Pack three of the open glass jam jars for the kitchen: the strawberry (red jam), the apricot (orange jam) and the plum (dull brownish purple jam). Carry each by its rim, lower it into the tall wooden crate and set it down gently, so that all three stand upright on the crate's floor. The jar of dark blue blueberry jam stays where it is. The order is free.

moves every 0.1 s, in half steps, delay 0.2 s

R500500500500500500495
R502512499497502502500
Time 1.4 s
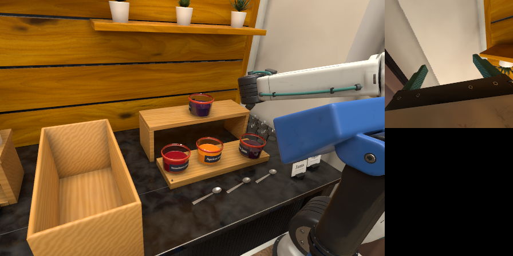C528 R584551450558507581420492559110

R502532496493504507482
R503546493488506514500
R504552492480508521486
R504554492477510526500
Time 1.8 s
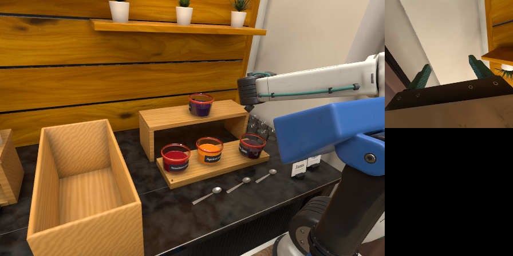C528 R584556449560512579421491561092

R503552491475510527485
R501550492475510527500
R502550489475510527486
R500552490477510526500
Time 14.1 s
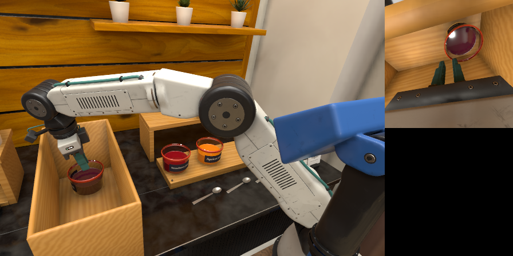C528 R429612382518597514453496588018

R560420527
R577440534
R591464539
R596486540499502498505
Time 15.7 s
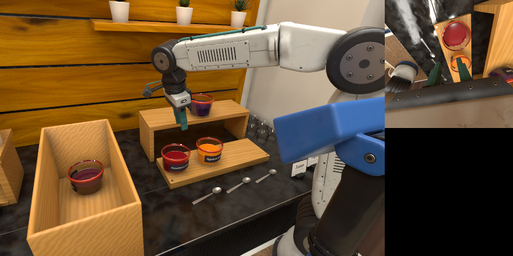C528 R503587414519598511456499590036

R591540539
R583552535
R565566528
R546572521
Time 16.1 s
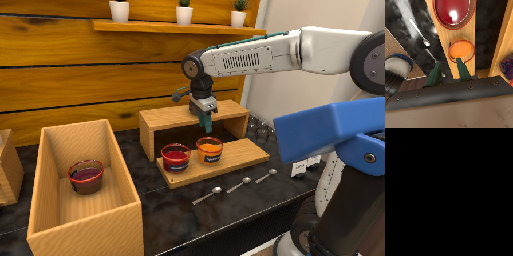C528 R521593421520598509458500591036

R522562511
R507544503
R500522500
hold
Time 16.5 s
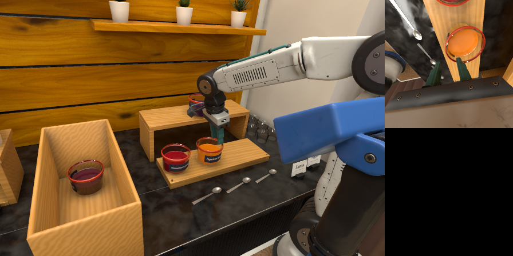C528 R534609427520598509458500591036

hold
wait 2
R500514500
R500530500
R500540500
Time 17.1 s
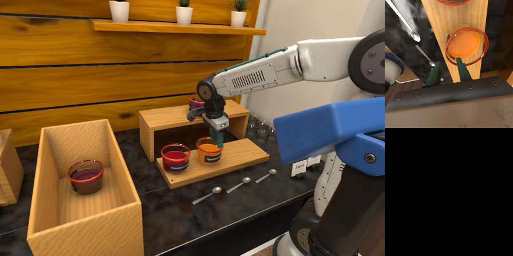C528 R534612427520597509458500591036

R500544500
R500538500
R500528497
R500516497
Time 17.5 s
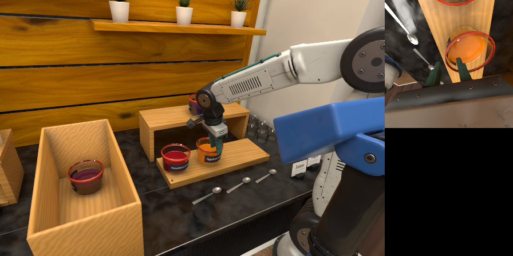C528 R534620427520597509458500591036

R500504500
hold
R500498500500500500464
hold
hold
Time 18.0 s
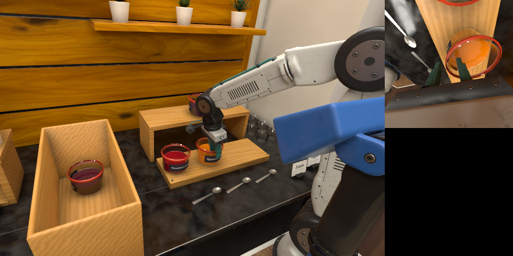C528 R534624427520597510458500591036

hold
R500500500
hold
hold
hold
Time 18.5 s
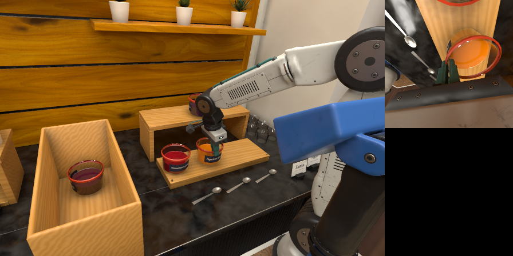C528 R534623427520597510458500591003

R502482499
R502460499
R497430500
R493404497
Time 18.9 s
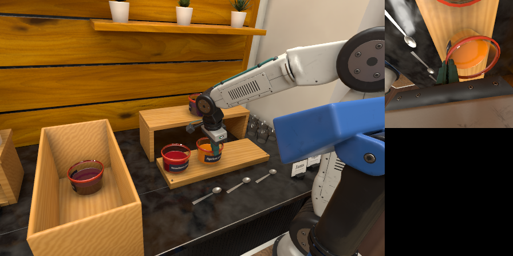C528 R534622426520597510457500590003

R483392490
R475394481
R462402470
R449410462504498502500
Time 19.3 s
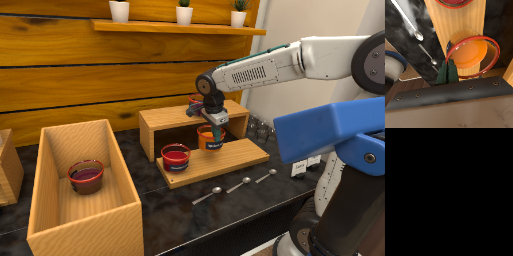C528 R533604425521597509458501591003

R436420454
R429430447504498502500
R424444443
R422452440
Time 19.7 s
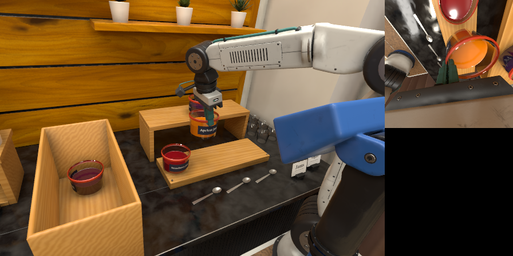C528 R522585417520597510457500590003

R418460438501498502500
R417466436502498503500
R414474433
R414478433504498502500
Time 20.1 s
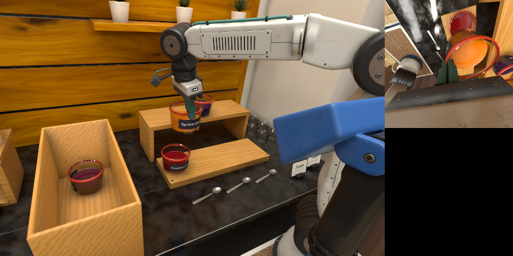C528 R505574404520597511456499590003

R413482434
R412484432
R412488432501498502500
R412492432
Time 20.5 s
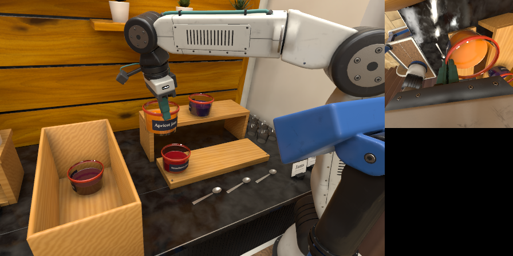C528 R486570390519597512455498589003

R413494434
R413496434504500502500
R413500431
R413504431
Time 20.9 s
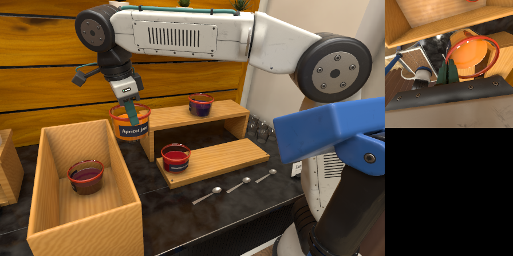C528 R467568376519597513454498589003

R418512438
R428520445
R452526463
R477526482
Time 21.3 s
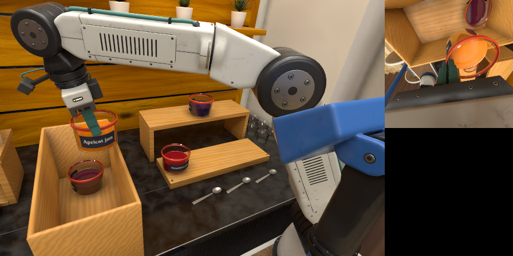C528 R448570361519597514454496589003

R494514495501500502500
hold
hold
hold
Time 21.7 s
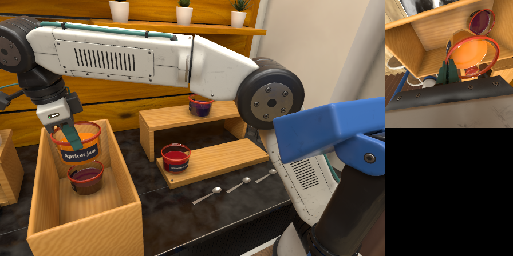C528 R441575356519597513454497589003

hold
R498514501
R497536500503500500500
R499562498
R500578500
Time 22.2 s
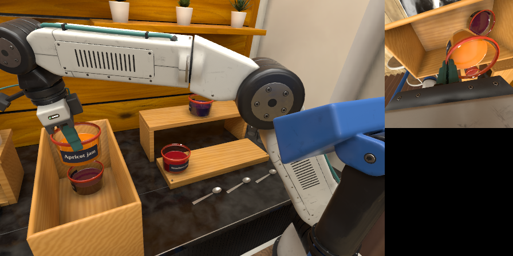C528 R441577356518597513454497589003

R500594500
R502600499
R502604499
R500602500
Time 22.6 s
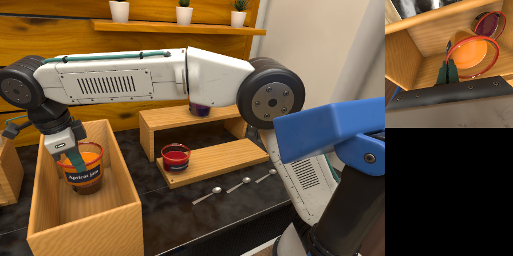C528 R441591356518597514454496588003

R500590500
R500574500
R500550500
R500532500
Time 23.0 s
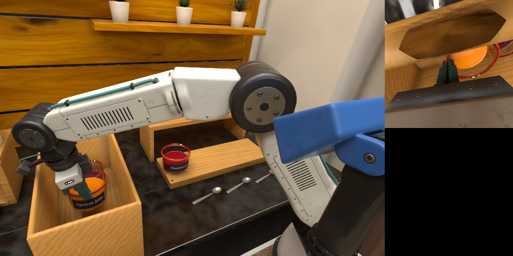C528 R441617356518597513454497588003

R501518502
R500510500
R500506500
R500506500
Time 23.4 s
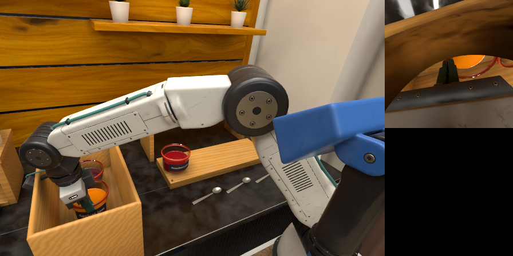C528 R441627356519597514454496589003

R500502500
R502500499
hold
hold
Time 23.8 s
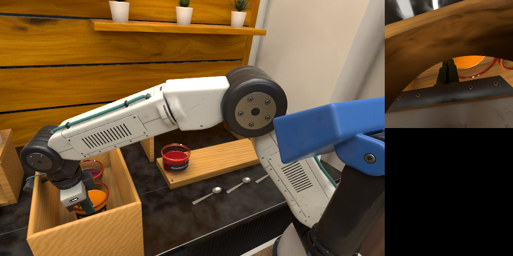C528 R441628356518597514454496589003

R500496500
hold
R500496500503500500500
hold
R500500500500500500515
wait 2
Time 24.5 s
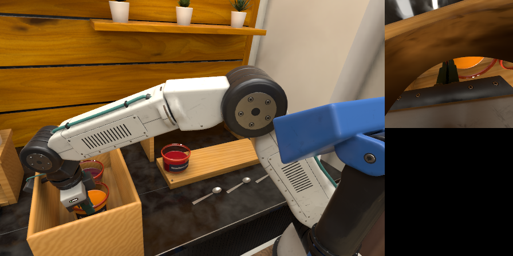C528 R441628356518597514454496588003

hold
hold
hold
R500494500
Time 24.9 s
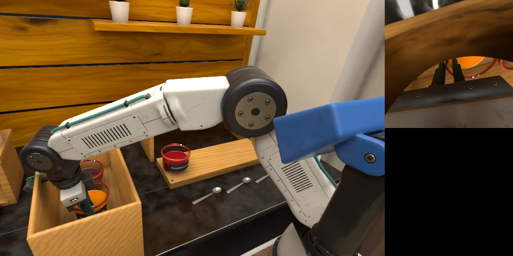C528 R441628356518597514454496589018

R500478500
R501456502
R501432502
R503414505
R507404510
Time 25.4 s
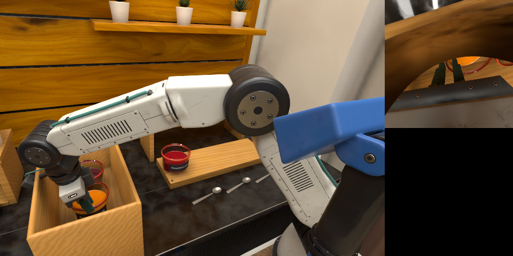C528 R441623356518597514454496588018

R513402518
R517404527
R524412542500498500500
R533424555500494500500
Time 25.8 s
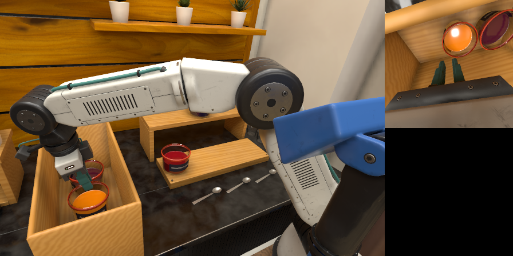C528 R442603358518597514454496588018

R542440568499490498505
R546460577499482498500
R551478584499478498511
R553492587499476498500
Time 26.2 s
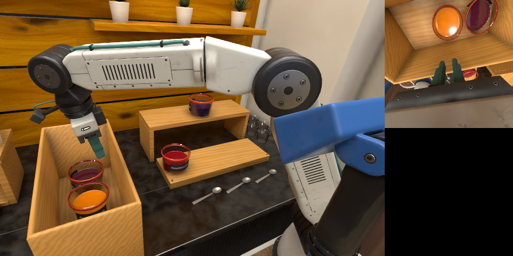C528 R450586370517597514450496586018

R552502588500476497511
R553504587500476497500
R552508588500476500500
R552514588500476500500
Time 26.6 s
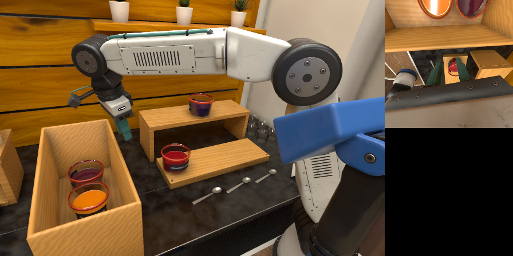C528 R461584389516597516435498576034

R552520585499476498500
R551528584499476498500
R549538581502476499503
R543552572502480499500
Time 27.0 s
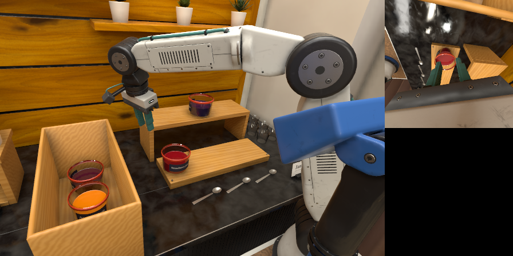C528 R473587408513597518422499563034

R536562563500486500500
R526576545500492500500
R515574526
R505558511
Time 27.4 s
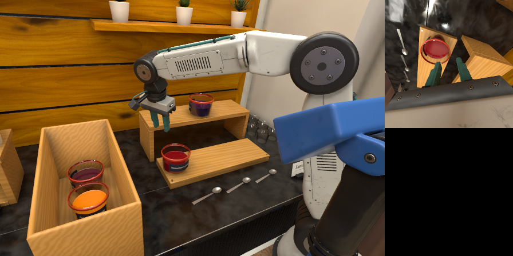C528 R483598424511598519414500550037

R502538503
R500518497
hold
hold
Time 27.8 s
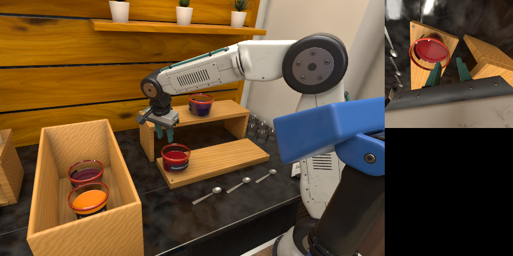C528 R485611427511597520413500549037

R500498500
hold
R500500500
R500510500
R500524500
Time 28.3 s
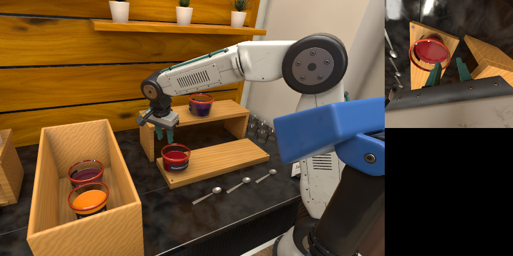C528 R485612427511597520413500549037

R500538500
R502544499
R500540500
R500530500
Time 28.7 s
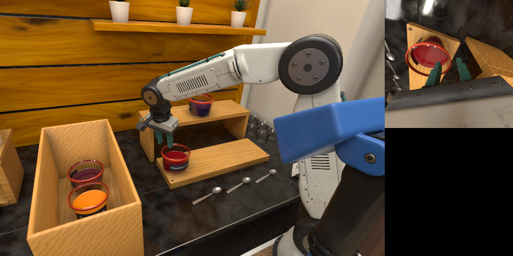C528 R485617427511597520413500549037

R502516499
hold
R500500500
R500500500500500500463
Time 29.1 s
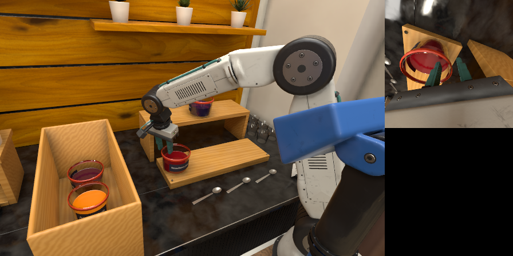C528 R485623427511597520413500549037

hold
hold
hold
hold
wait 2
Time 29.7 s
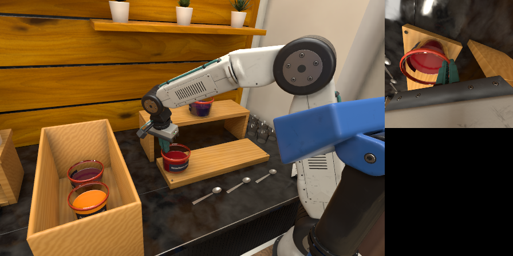C528 R485623427511597520413500549003

hold
R498482501
R498460501
R500430497
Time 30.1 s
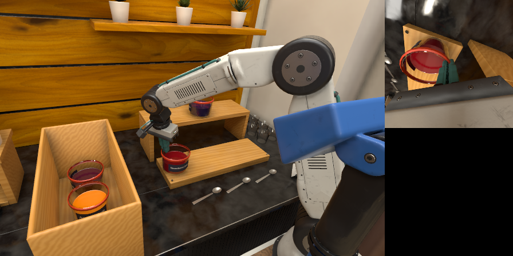C528 R485623427512597519413501549003

R498406494499502498500
R495396486499508498500
R490394478499514498500
R483398465499518498500
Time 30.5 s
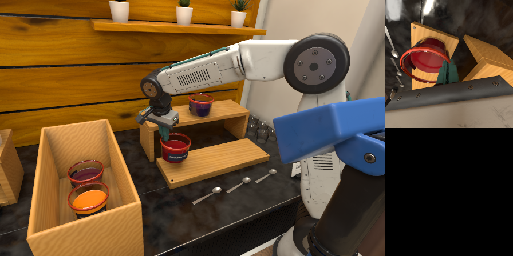C528 R485610427511597520413499550003

R478406452499520498500
R471416437499520496500
R464426427498520497500
R460440418499522498500
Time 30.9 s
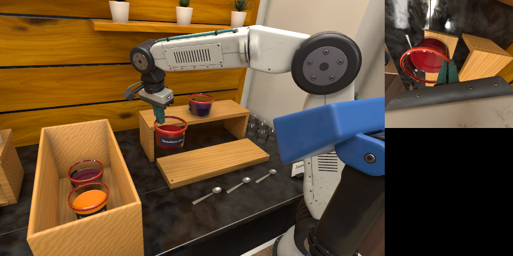C528 R481586418514598517422500562003

R461448413499522498500
R456460409498520497500
R455468407498520497500
R455476404499522498500
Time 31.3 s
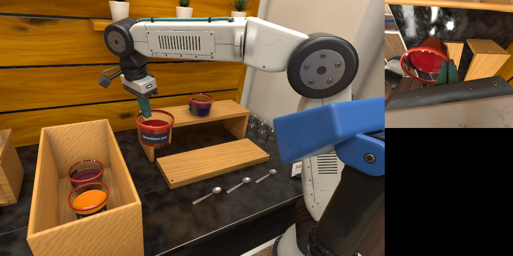C528 R473575402517597514431501573003

R456480402497522500500
R453486401496520498500
R453492401498518497500
R451496402499514498500
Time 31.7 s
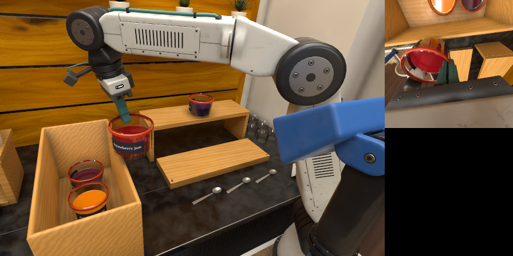C528 R463569381520597511444502583003

R453500404497508500500
R456512409
R461522420
R475528447499500498500
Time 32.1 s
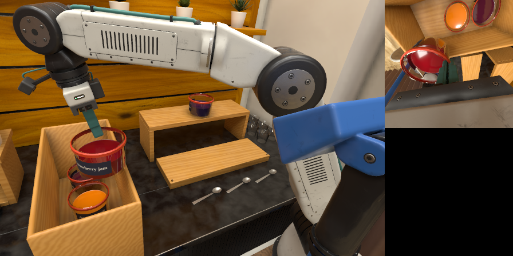C528 R451569358521597508453503588003

R489528474
R496516491
R498506497
hold
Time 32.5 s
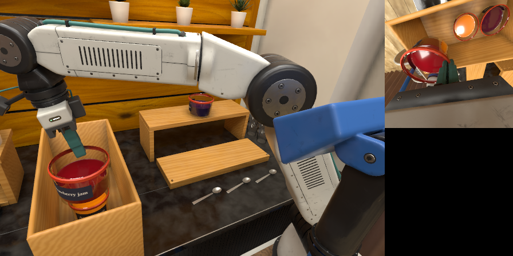C528 R446574348521597508453503588003

hold
R500514500
R499536498
R497560500
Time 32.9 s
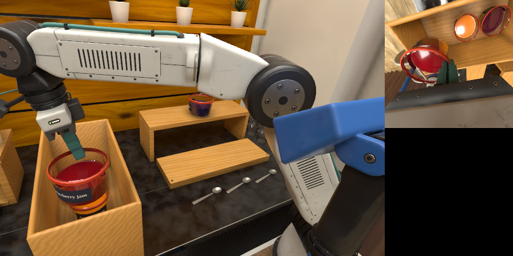C528 R446576348521597508453503588003

R499578498496500498500
R499592498
R500600500
R502604499
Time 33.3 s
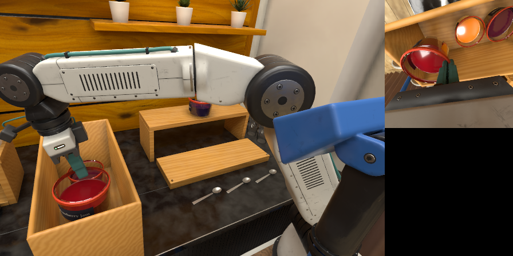C528 R445592348522597507454504589003

R502602499
R502590499
R502574499
R502550499
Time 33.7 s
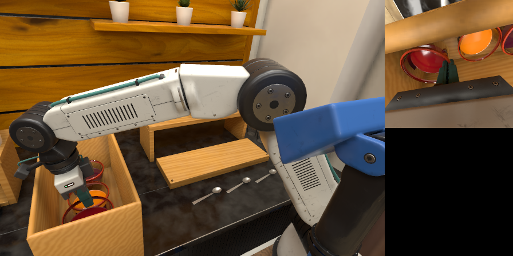C528 R445615348522597507454504589003

R500532500
R500518500
R500510500
R502506499
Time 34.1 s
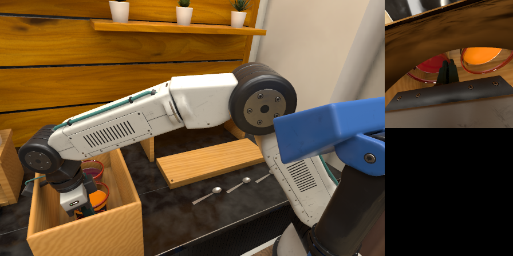C528 R445626348522597507453504588003

R502506499
R502504499
hold
hold
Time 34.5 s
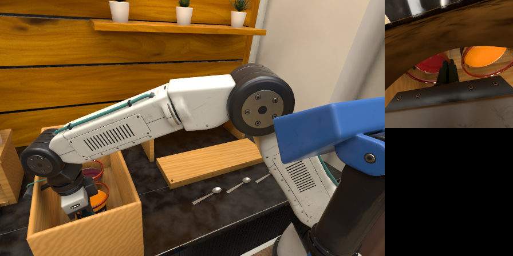C528 R445628348522597507453504588003

R500496500
hold
hold
hold
R500500500500500500515
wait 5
R502494499
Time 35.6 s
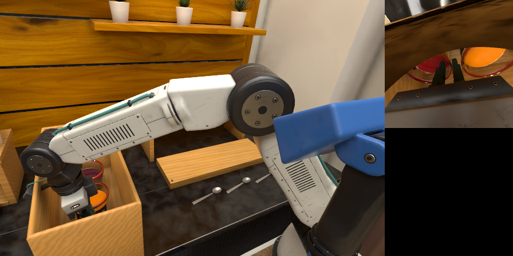C528 R445628348522597507453504588018

R502478499
R502454499
R500428500
R500408500
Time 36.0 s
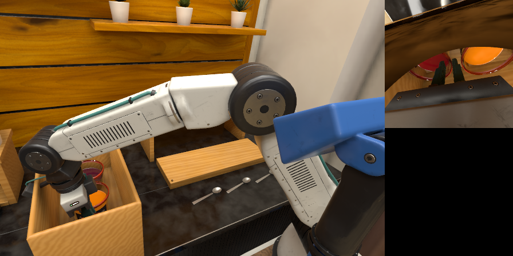C528 R446625348522597507453504588018

R500400500
R500404500501500504500
R497420500500500514500
R494434499500498524504
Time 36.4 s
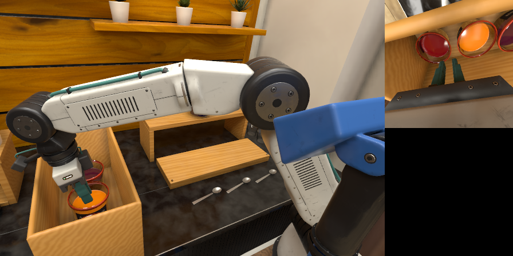C528 R445605348521598507453504588018

R492448499497498531500
R493452500498498536517
R493452500499498537500
R494452499499498537525
